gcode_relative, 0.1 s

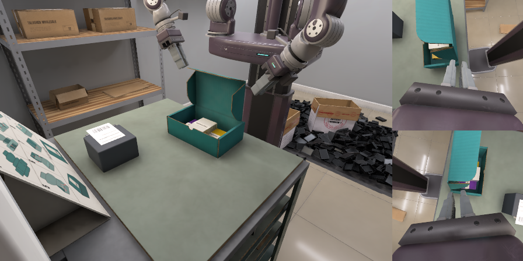R 374 -134 246, -5 51 -86, 96 26 10, 17. L 348 158 213, -6 -61 -79, -95 28 -15, 14. Base. Camera 966 422 449, -66 -55 -51, -64 77 1

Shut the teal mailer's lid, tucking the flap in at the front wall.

T1 G91 G1 X5.8 Y13.7 Z12.5 A-2.7 B-4.0 C9.3 S0.0
T2 G91 G1 X-10.5 Y-11.6 Z-0.8 A1.4 B-5.3 C-8.0 S0.0
